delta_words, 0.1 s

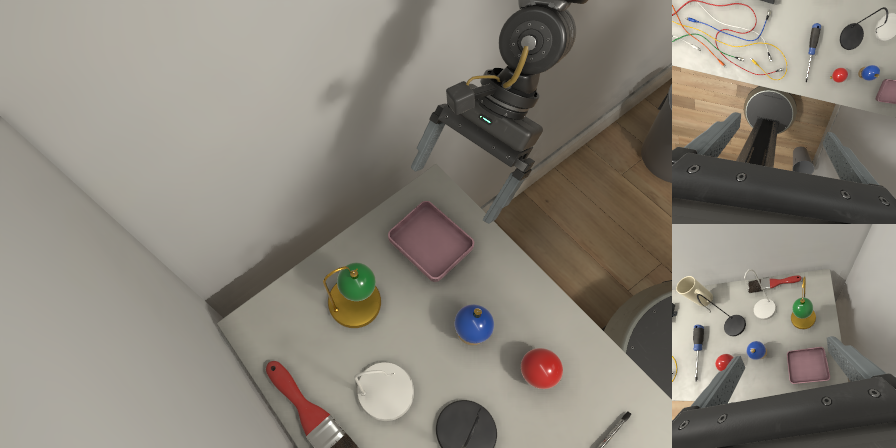R 76 682 363, -42 78 -46, -72 2 69, 110. L 407 523 50, 0 100 0, -59 0 80, 110. Camera 937, -11 90 42, 99 12 0

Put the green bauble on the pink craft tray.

R left 41 down 30 near 8 tipnear 2 tipleft 3 L near 1
